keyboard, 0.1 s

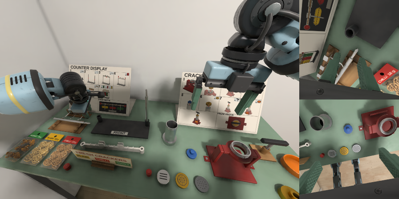R 187 195 230, 0 100 0, 99 0 -17, 110. L -321 381 412, -19 94 29, 6 31 -95, 34. Base. Camera 489, 0 59 81, 100 0 0

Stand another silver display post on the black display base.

L> a23 f7 w2 k4 e2 j5
